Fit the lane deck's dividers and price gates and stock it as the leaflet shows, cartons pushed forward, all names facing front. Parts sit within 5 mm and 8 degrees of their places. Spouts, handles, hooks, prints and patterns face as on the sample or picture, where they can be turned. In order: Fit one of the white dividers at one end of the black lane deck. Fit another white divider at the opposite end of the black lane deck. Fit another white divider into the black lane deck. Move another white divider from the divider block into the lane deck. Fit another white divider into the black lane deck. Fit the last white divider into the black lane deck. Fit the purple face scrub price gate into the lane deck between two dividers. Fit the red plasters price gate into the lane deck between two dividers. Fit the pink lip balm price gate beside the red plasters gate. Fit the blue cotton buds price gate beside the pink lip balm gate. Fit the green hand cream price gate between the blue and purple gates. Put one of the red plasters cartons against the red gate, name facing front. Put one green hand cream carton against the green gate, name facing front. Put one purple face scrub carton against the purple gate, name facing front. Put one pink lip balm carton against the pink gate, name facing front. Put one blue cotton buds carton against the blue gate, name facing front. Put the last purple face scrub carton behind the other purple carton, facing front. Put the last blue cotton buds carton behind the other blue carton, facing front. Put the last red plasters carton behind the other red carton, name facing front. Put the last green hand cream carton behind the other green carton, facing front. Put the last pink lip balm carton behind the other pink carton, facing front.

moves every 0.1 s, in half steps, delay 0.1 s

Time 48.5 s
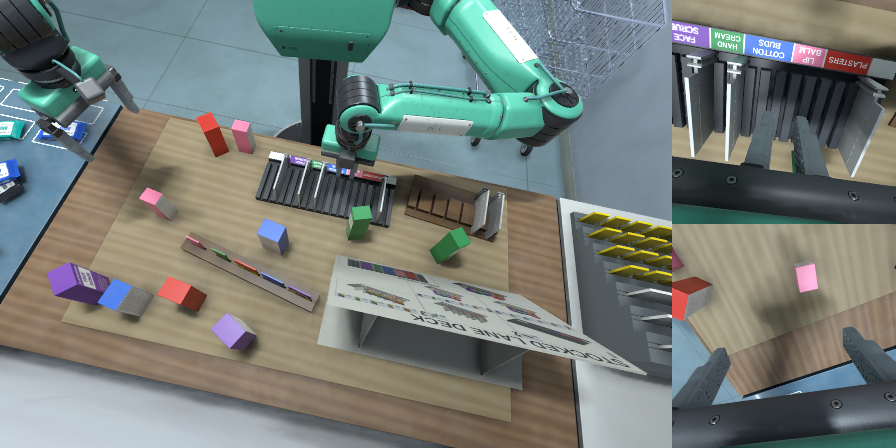C567 R406622337500600500460500408110e347589406 L523658342500600500598500480019e613613359

L632498484e604496574
L629500485501504498500e596492576
Re502502496 L629500485501504498500e589494581
L630496484500504500500e580496586
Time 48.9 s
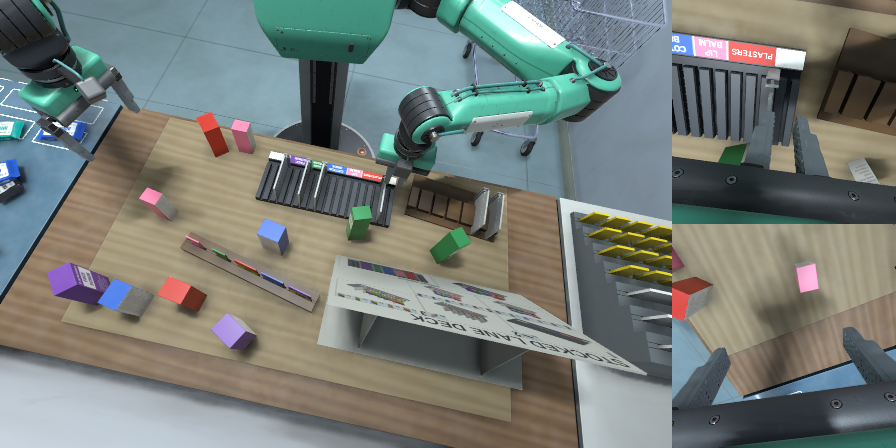C567 R406623337500600500460500408110e347590406 L551659339500600501597500476019e635612376

L630496484498504499500e569492585
L631502486498504499500
L630500484500504500500
L625498483501504498500
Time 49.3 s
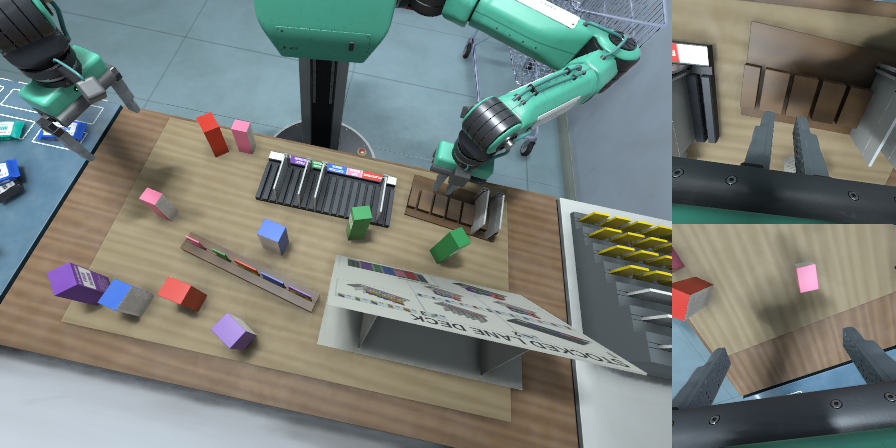C567 R406622337500600500460500408110e347589406 L580658335500600500596500473019e649611396

L616498485499504497500
L596498489
L562498494500502500500
L532498499
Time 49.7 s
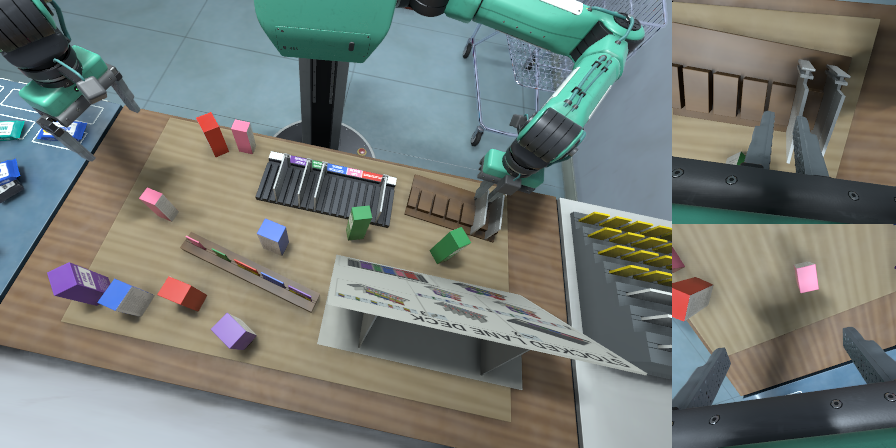C567 R406622337500600500460500408110e347589406 L601658333500600500596500471019e654610407

hold
L502498501
hold
hold
hold
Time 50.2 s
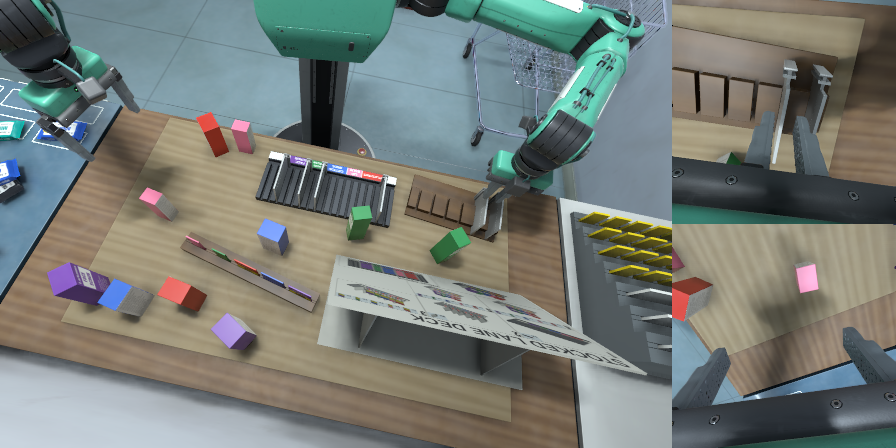C567 R406622337500600500460500408110e347589406 L602658332500600500596500471019e655610408

hold
L496498503
L495498502
hold
hold
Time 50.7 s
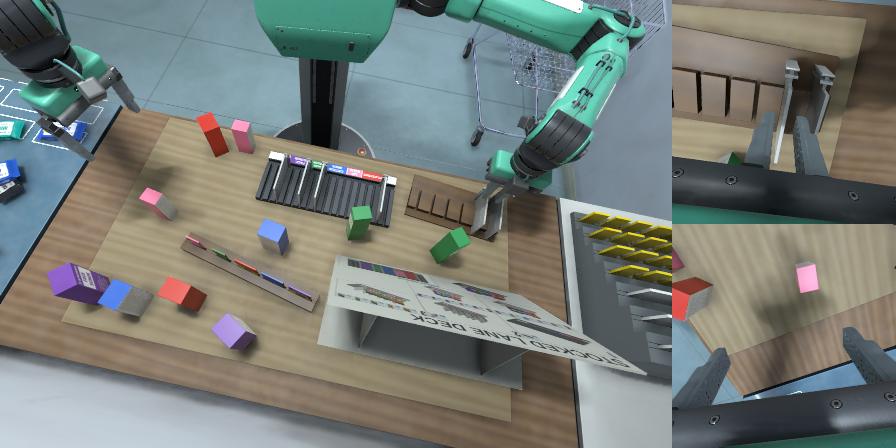C567 R406622337500600500460500408110e347589406 L602658332500600500596500471019e655610408

hold
L501512503
L503528504499500497500
L503544504e500506500
L499550502e499502497
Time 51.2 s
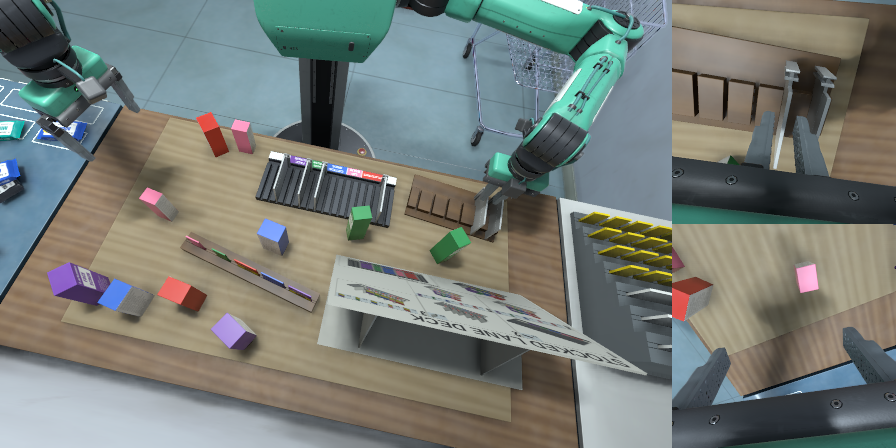C567 R406622337500600500460500408110e347589406 L602663333501600500596499471019e655611408

L499534502e499502497
Le499504497
hold
L501498503500500500481
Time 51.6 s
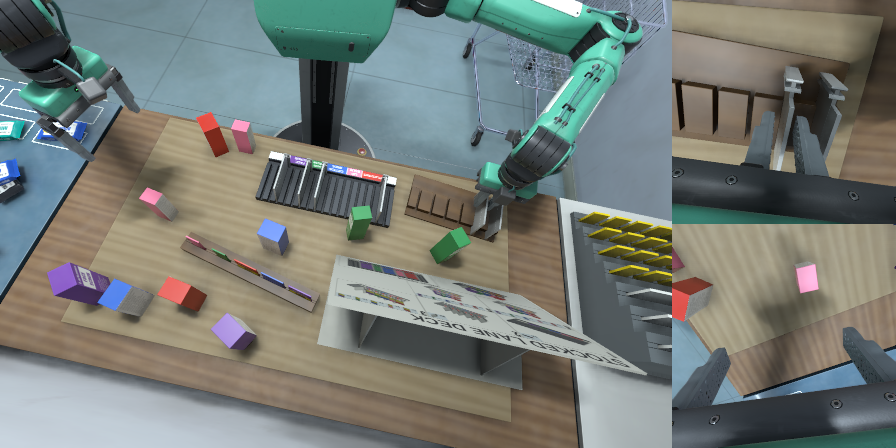C567 R406622337500600500460500408110e347590406 L602669333501600500596499471019e655612408

hold
hold
L499498502
hold
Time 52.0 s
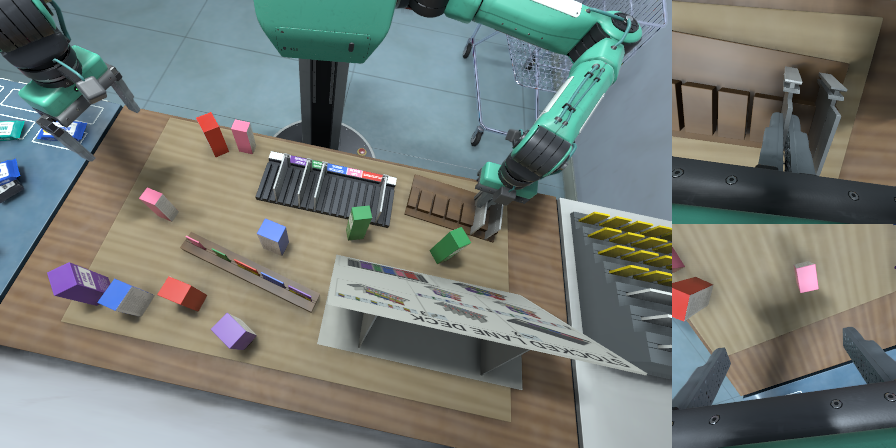C567 R406622337500600500460500408110e347590406 L602669333501600500596499471003e655612408

hold
L499486502
L499470502
L496440503
L487416504
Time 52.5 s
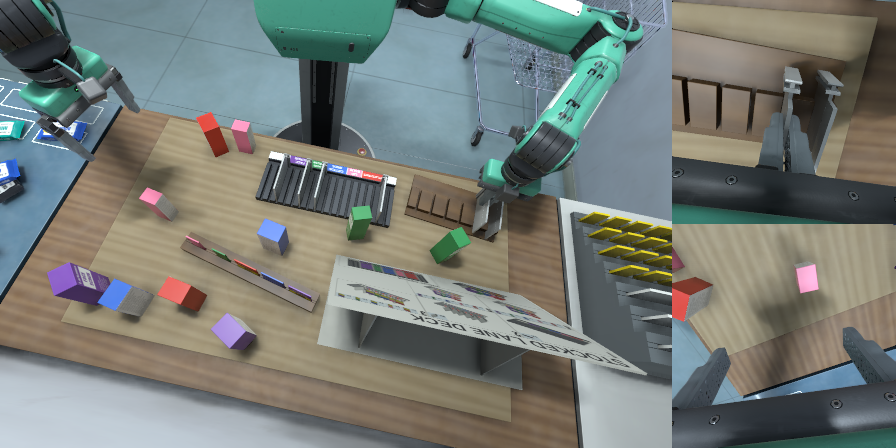C567 R406622337500600500460500408110e347590406 L602662333501600500596499471003e655610408

L456418507500498500500
L425434511
L396458514500496500500
L379482517500494500500e459492423
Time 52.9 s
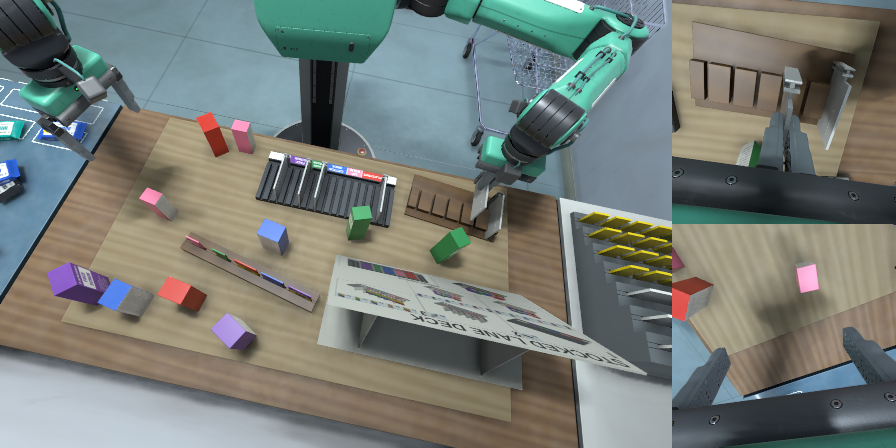C567 R406622337500600500460500408110e347589406 L586648334501600500596499473003e650608398

L374496518e451494416
L371498519501496503500e443498414
L371500519501494503500e433500412
L374498518e424498416
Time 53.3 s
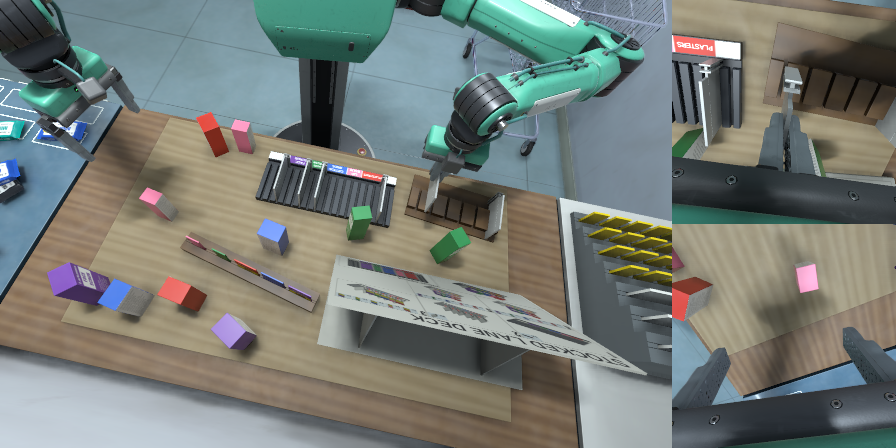C567 R406622337500600500460500408110e347589406 L558648337501600500597499477003e638607380

L371500519499496502500e414500413
L372502517499494502500e407500418
L377518516e404506424
L384538517501496503500
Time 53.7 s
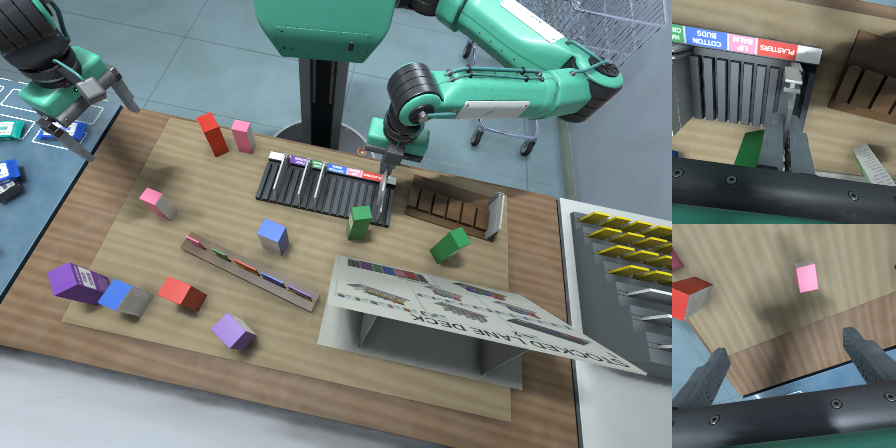C567 R406622337500600500460500408110e347589406 L530650340501600500598499480003e618607362

L411558515
L441568510499498502500
L473552504
L494528504
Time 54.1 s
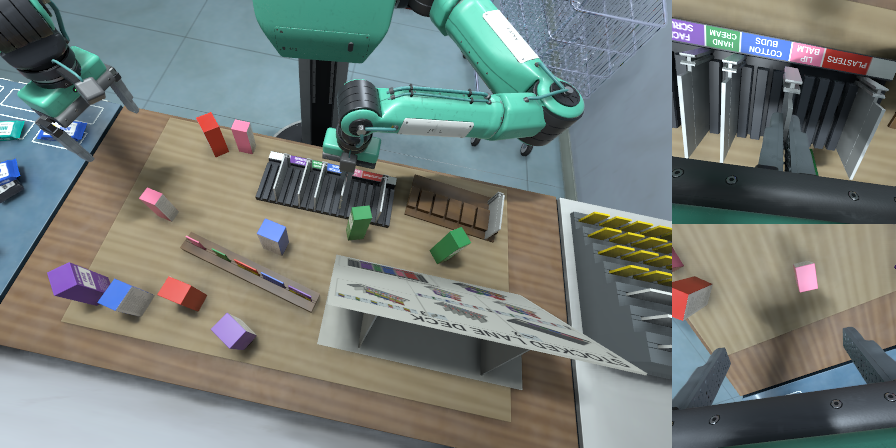C567 R406622337500600500460500408110e347589406 L516662342501600500598499481003e606614355

L501510503
hold
hold
hold
hold
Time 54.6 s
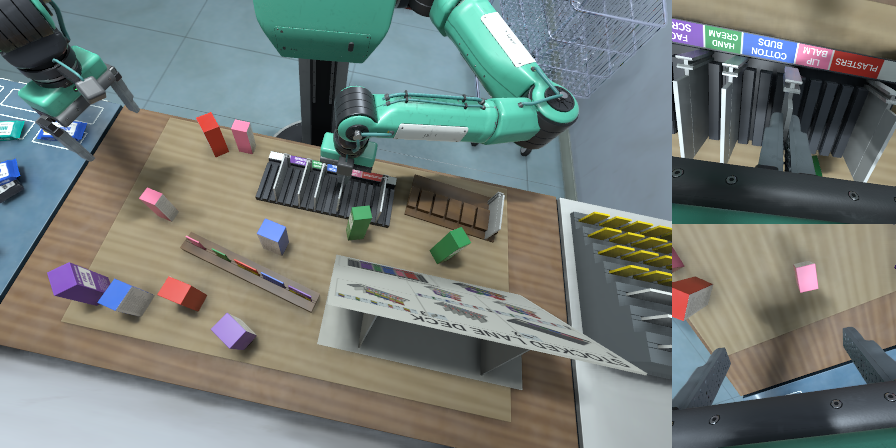C567 R406622337500600500460500408110e347589406 L515664342500600500598500481003e606615355

L505498503
L506498501
hold
hold
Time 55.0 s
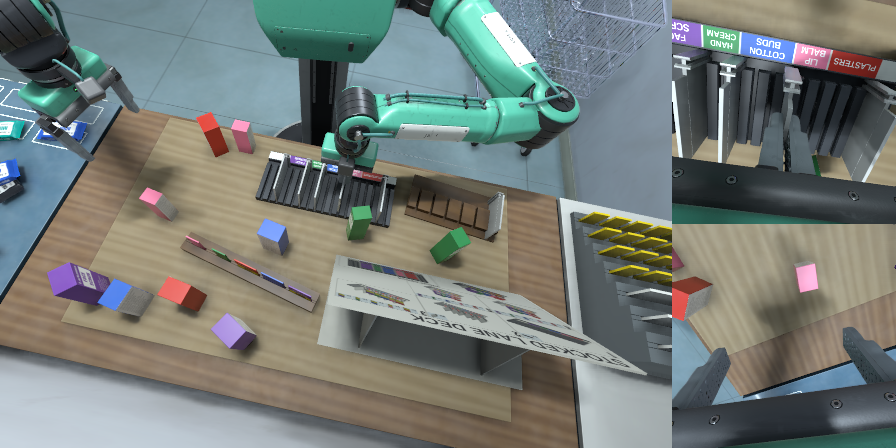C567 R406622337500600500460500408110e347589406 L516664342500600500598500481003e607615356

hold
L504506502
L504512502
L504514502
L502514501
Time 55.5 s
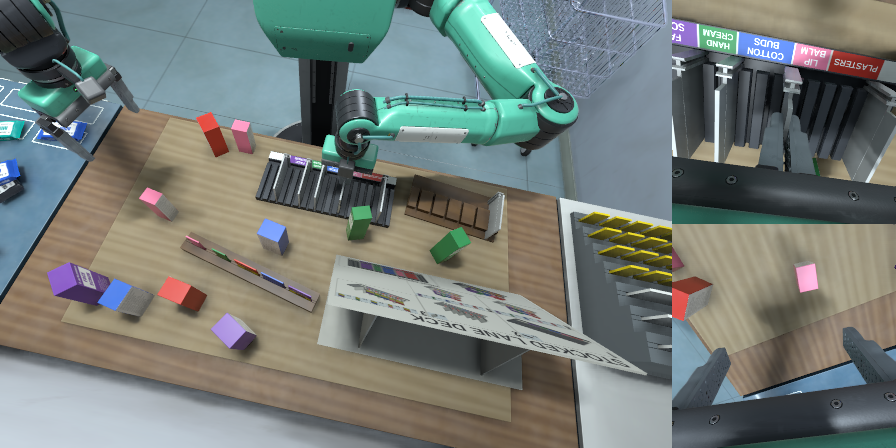C567 R406622337500600500460500408110e347589406 L516666342500600500598500481003e607616356

L502516501
L501518503
L501518503
L501520503
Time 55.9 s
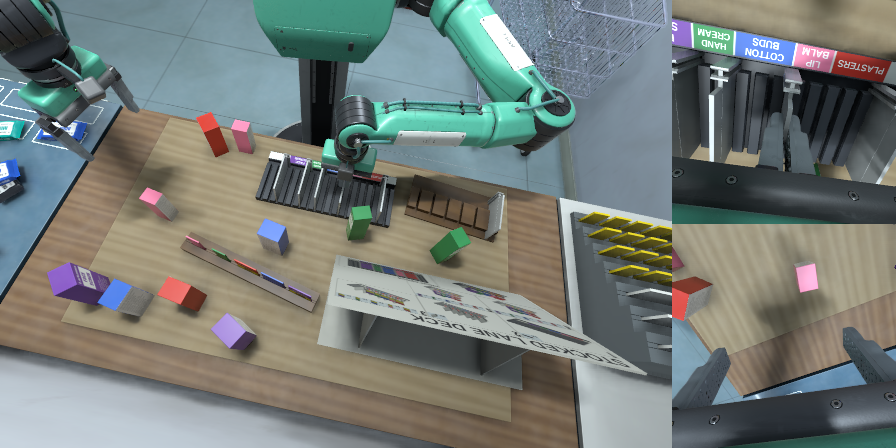C567 R406622337500600500460500408110e347589406 L516668342500600500598500481003e607617356

hold
L501522503
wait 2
L503510504
L503502504500498500516
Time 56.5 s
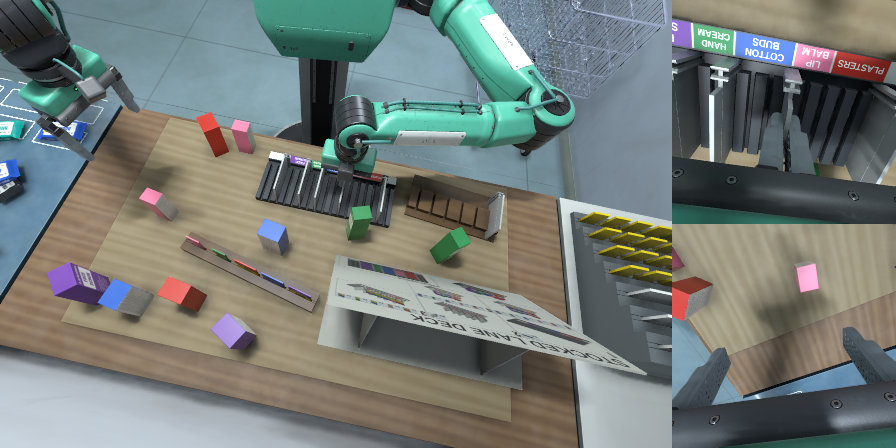C567 R406622337500600500460500408110e347589406 L516668342500600500598500481003e607617356

L503500504
L501498503500500500500
L501496503
hold
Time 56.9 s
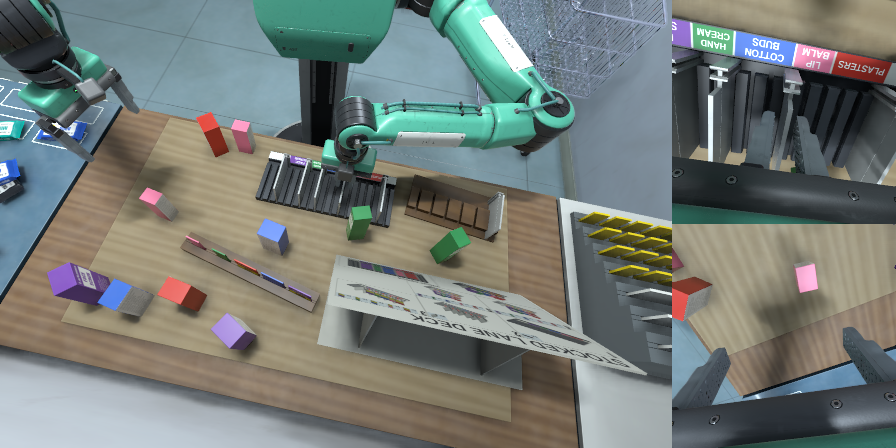C567 R406622337500600500460500408110e347589406 L516669342501600500598500482019e607617356

hold
hold
L502486501
L504472502e501478498
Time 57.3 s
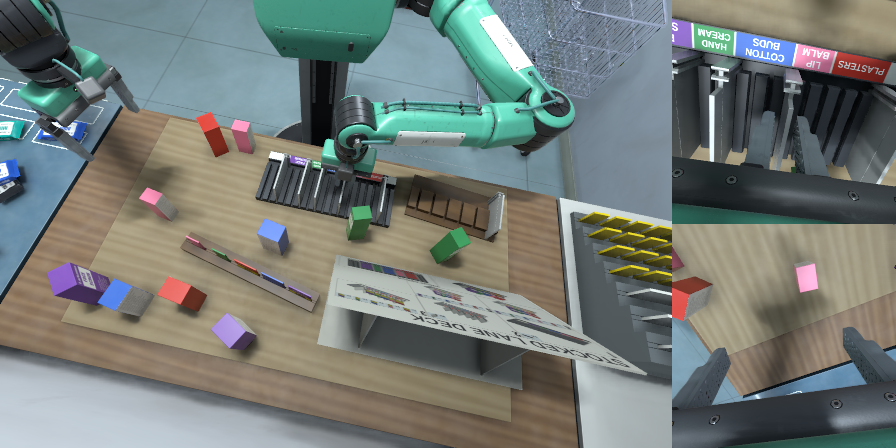C567 R406622337500600500460500408110e347589406 L516668342501600500598500482019e607617356

L504454502e499468497
L504444502e501474498
L515458501e507484504
L533482497e527494514
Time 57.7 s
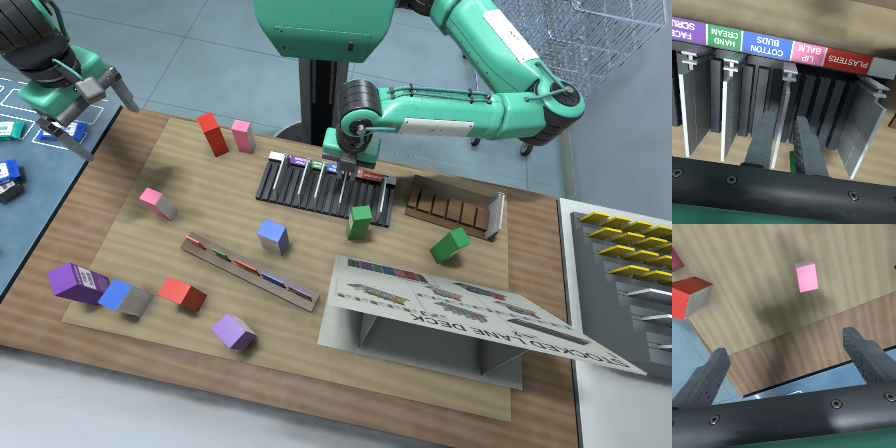C567 R406622337500600500460500408110e347589406 L517658342500600500598500482019e608611356

L567494492500502500500e558496532
L599498488500504500500
L617498486500504500500
L624498485500504500500
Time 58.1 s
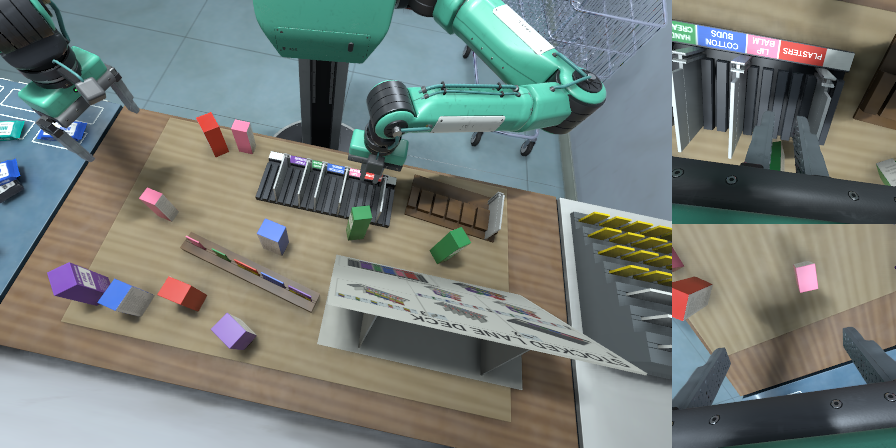C567 R406622337500600500460500408110e347589406 L536657339500600500598500480019e624611366

L626500486500504500500
L624500485500504500500e574496579
L624498483499504497500e566492577
L624498483499504497500e561492578
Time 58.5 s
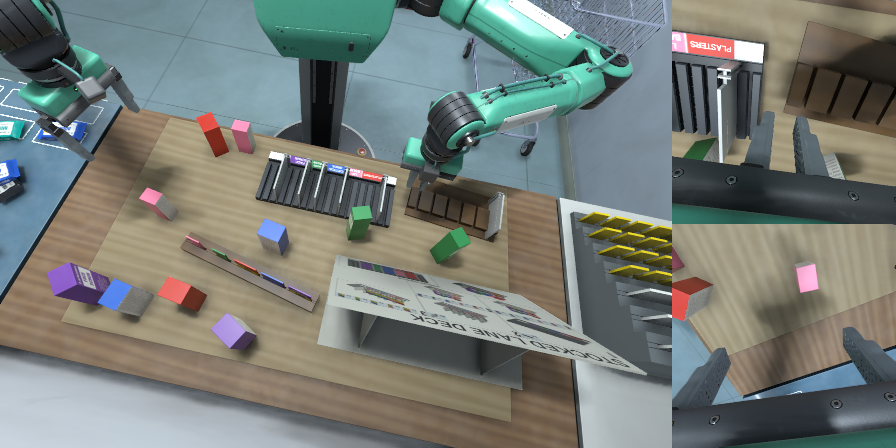C567 R406622337500600500460500408110e347590406 L564657336500600500597500476019e641610384

L620500485500504500500
L624500485500504500500
L623502484498504499500
L621502483499504497500
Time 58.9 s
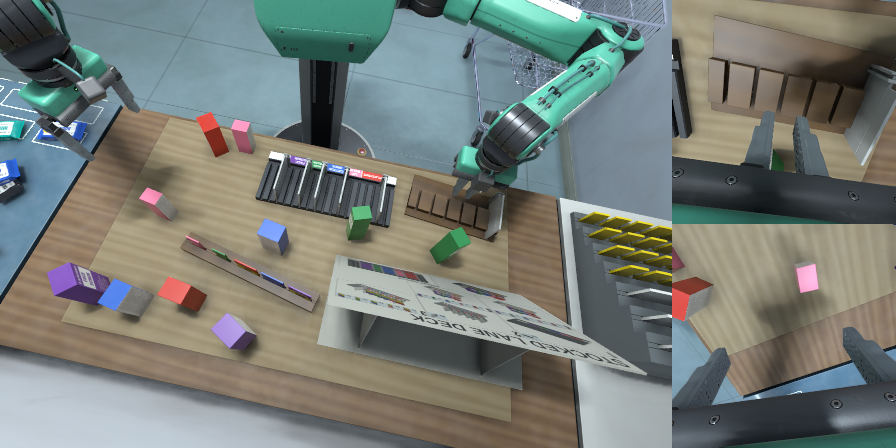C567 R406622337500600500460500408110e347590406 L591658332500600500596500473019e652610401

L608504486501504498500
L587502488500504500500
L556500493e507492517
L526498498
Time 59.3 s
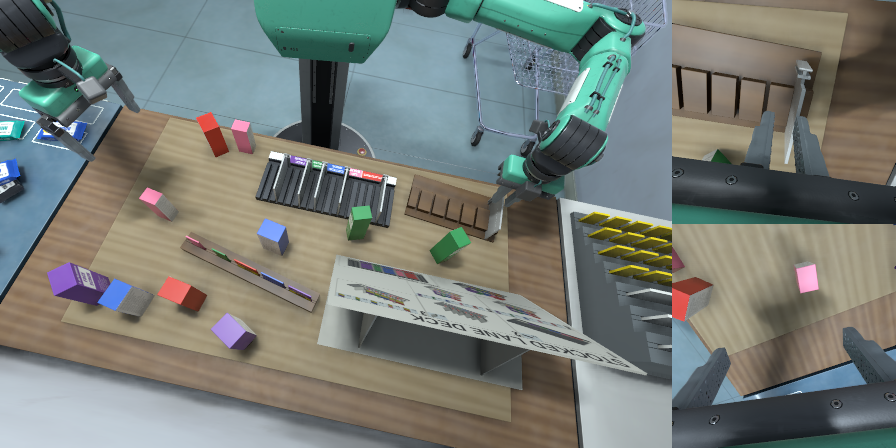C567 R406622337500600500460500408110e347589406 L610658330500600500596500471019e655609410

L508498502
hold
L499498502
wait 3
L497498501
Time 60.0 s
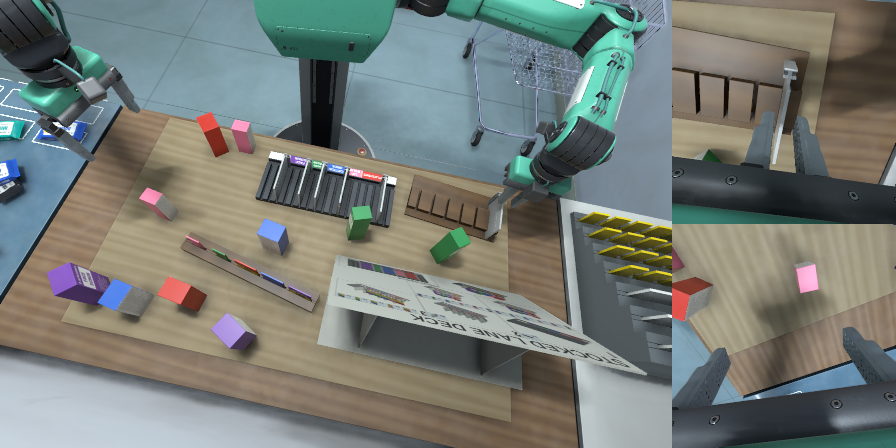C567 R406622337500600500460500408110e347589406 L611658330500600500596500471019e656609410

L496498503
L496498503
hold
hold
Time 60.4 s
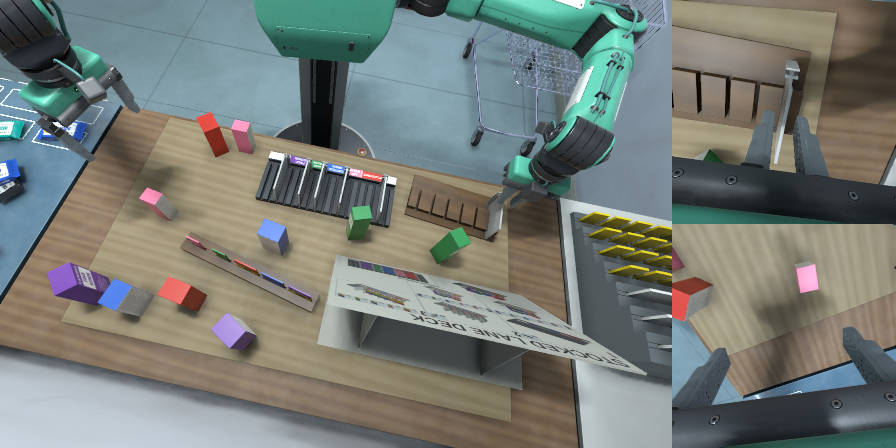C567 R406622337500600500460500408110e347589406 L610658330500600500596500471019e656609410

hold
L502512501
L502526501
L502544501
L501550503
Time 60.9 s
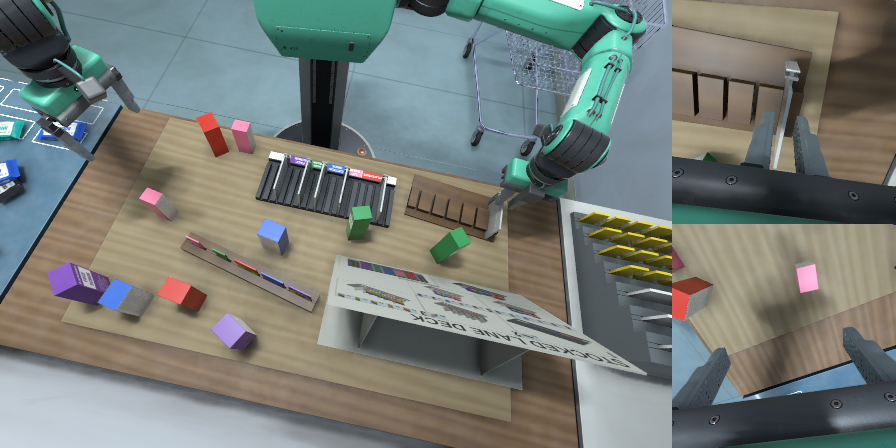C567 R406622337500600500460500408110e347589406 L611663330500600500596500471019e656610410

L501532503
L501508503
hold
L499498502499500497481
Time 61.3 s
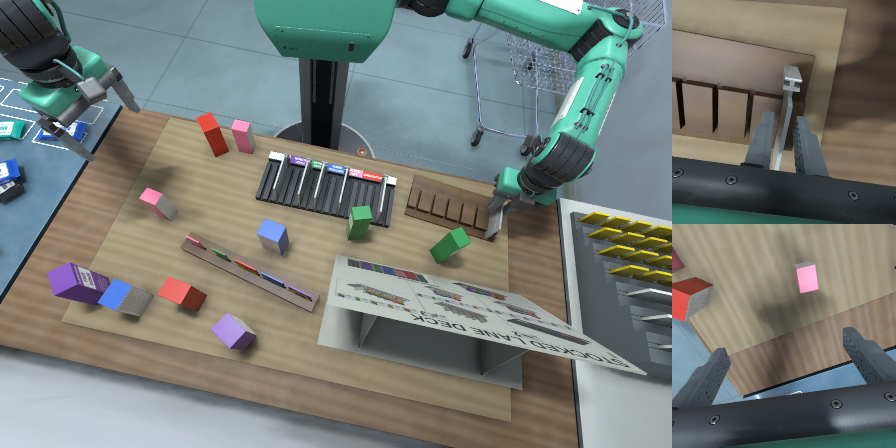C567 R406622337500600500460500408110e347589406 L611669330500600500596500471019e656611411

hold
L499498502500500500500
hold
hold
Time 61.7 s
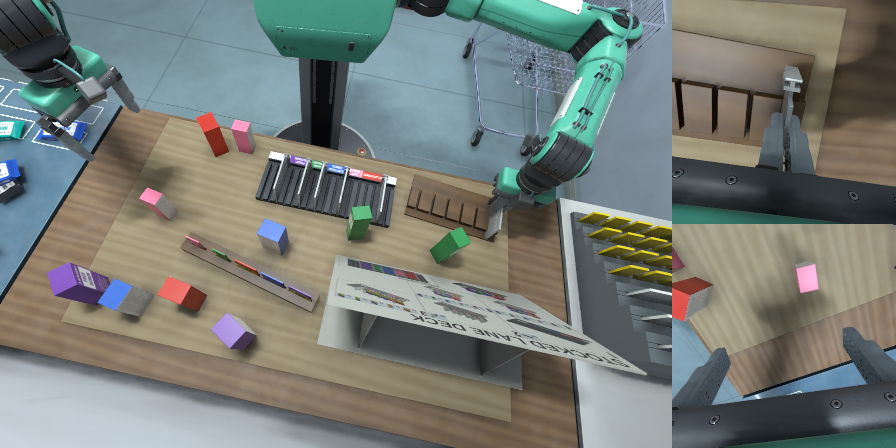C567 R406622337500600500460500408110e347589406 L611669330501600500596499471003e656611410

hold
L499488502
L499474502
L496444503
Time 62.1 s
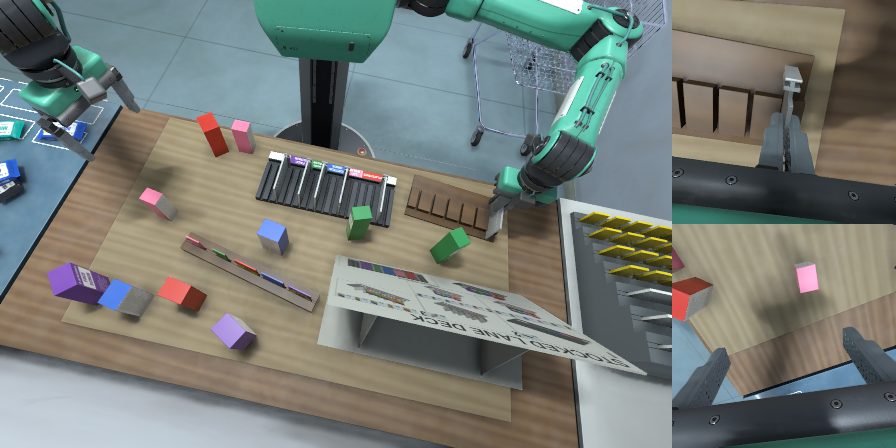C567 R406622337500600500460500408110e347589406 L611666330501600500596499471003e656611410

L489418503
L462416508
L431428512500498500500
L402456515500496500500e478486446
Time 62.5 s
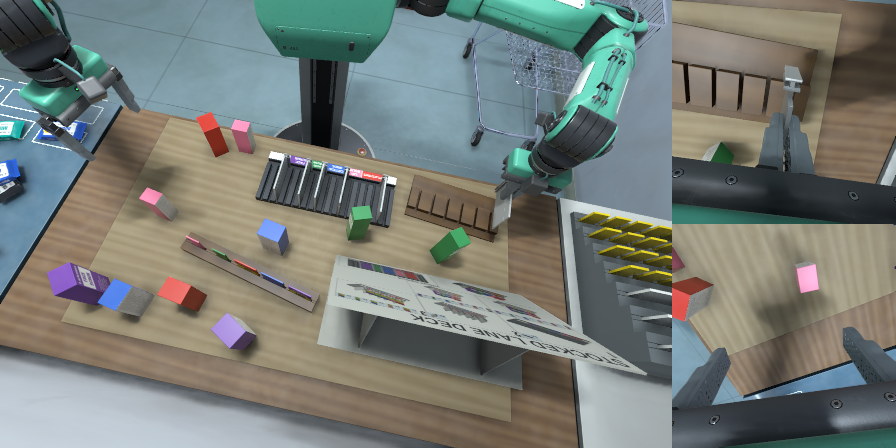C567 R406622337500600500460500408110e347589406 L603650331501600500596499472003e654608406

L382480516500496500500e470492435
L374494518502496501500e464498425
L375498521502494501500e456500423
L375498519e450500418
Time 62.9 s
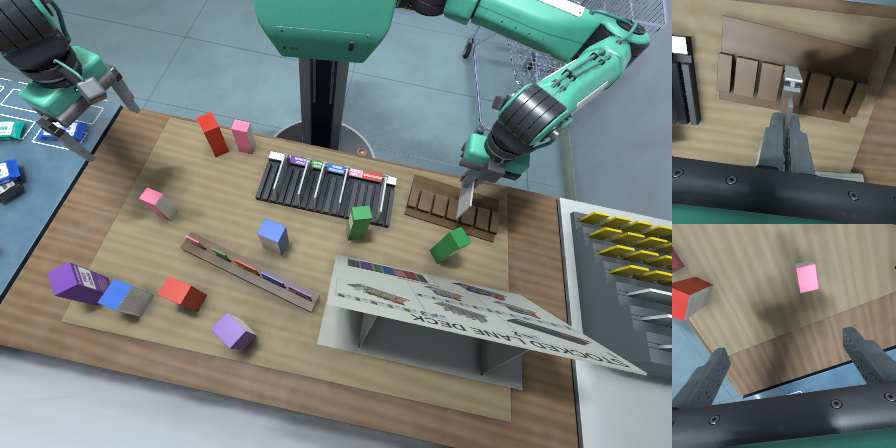C567 R406622337500600500460500408110e347589406 L576647334501600500597499475003e646607391

L378498518499496502500e441500422
L377498520499496502500e432498418
L378498518499496502500e425498419
L376500517501496503500e415496420
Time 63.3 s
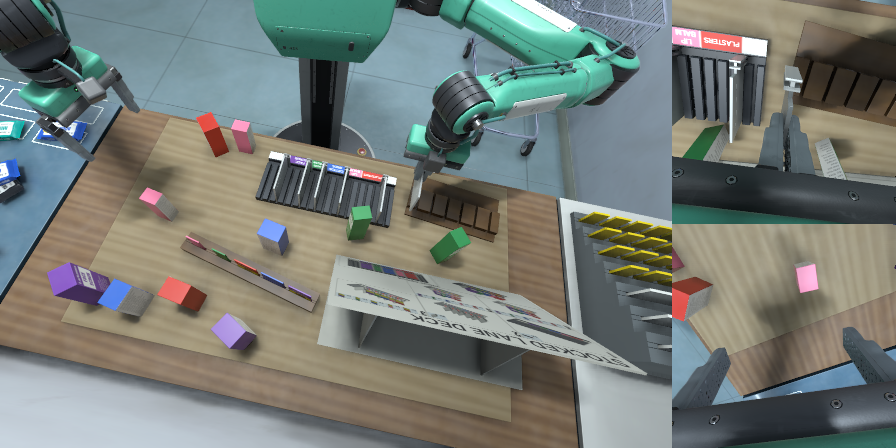C567 R406622337500600500460500408110e347589406 L549647337501600500598499478003e632606374

L381504517501494503500
L404520516
L428540513499498502500
L461560507
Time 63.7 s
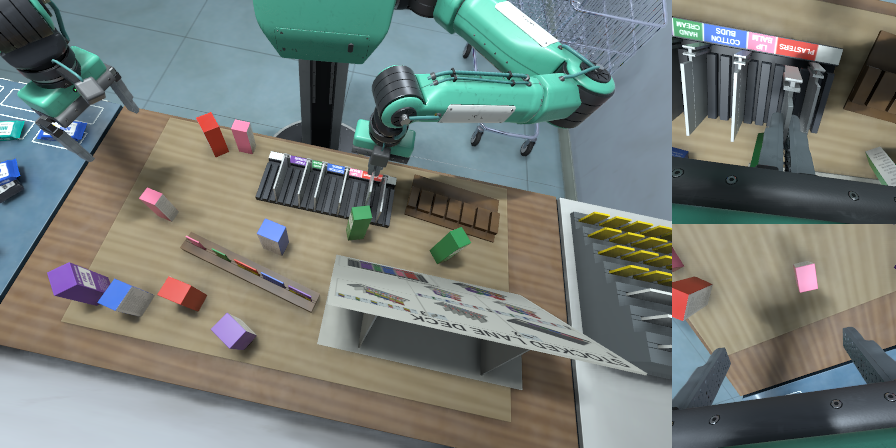C567 R405622337500600500460500408110e347590406 L527652340501600500598499481003e616608361

L485566503
L498550504
L501526503
hold
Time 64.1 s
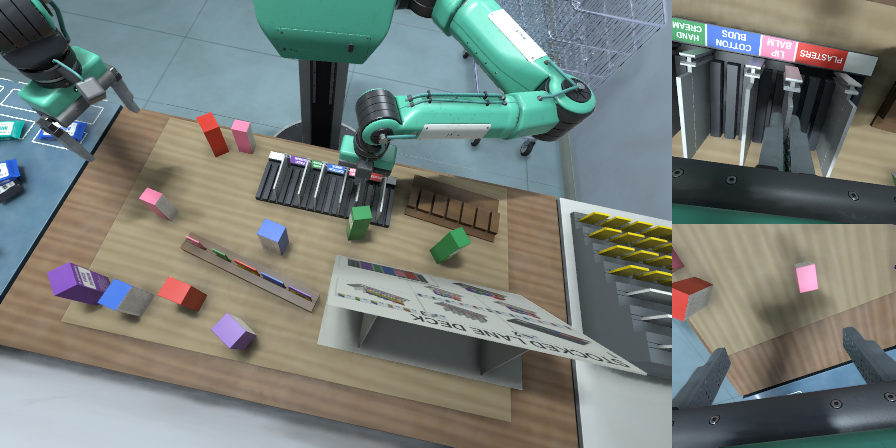C567 R406622337500600500460500408110e347590406 L525663340500600500598500481003e615614360

hold
hold
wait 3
L504500502
L506500501
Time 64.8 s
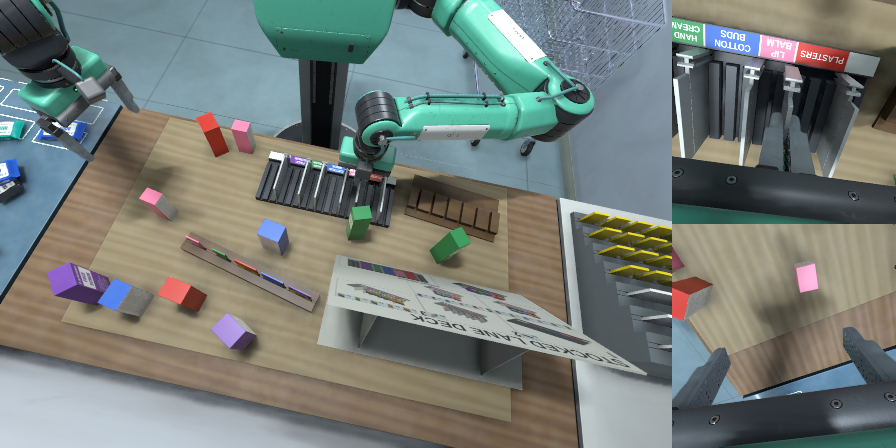C567 R406622337500600500460500408110e347590406 L525663340500600500598500481003e615614360

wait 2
L501498503
hold
L501504503500498500500
L502512501
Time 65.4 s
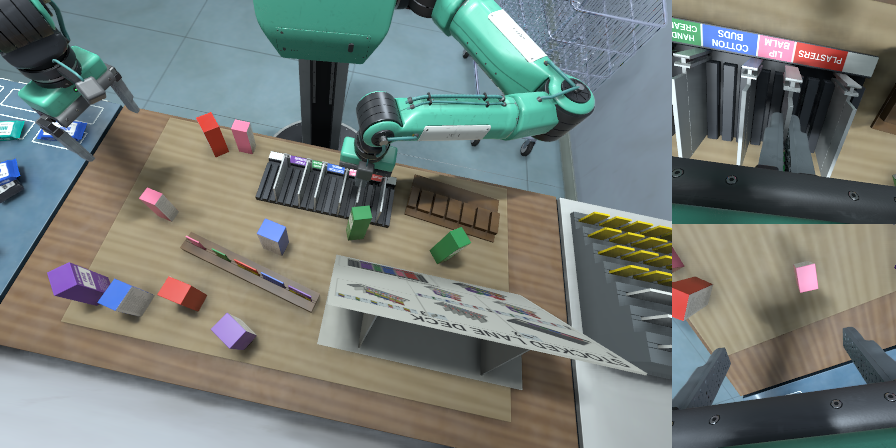C567 R406622337500600500460500408110e347590406 L526664340500600500598500481003e615614360

L502516501
L502516501
L501516503
L501516503
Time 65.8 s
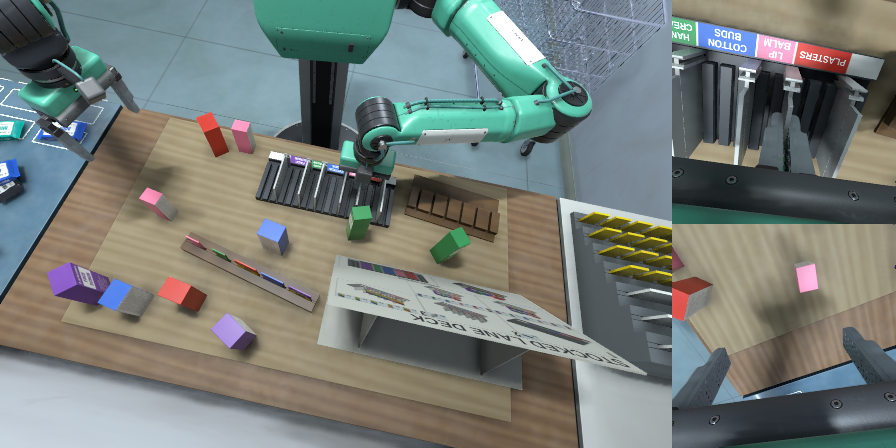C567 R406622337500600500460500408110e347590406 L526667340500600500598500482003e615616360

L501516503e494502499
L501520503500500500500
L501522503
hold
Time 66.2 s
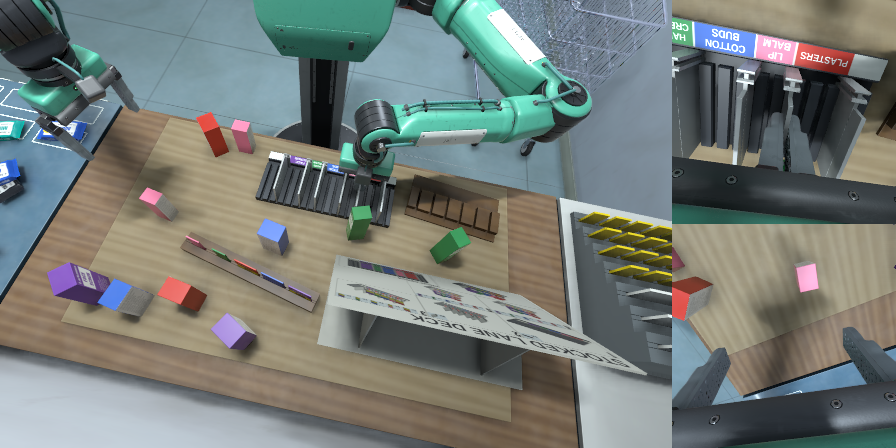C567 R406622337500600500460500408110e347589406 L526668340500600500598500482003e615616360

hold
hold
L501510503
L501502503500500500516
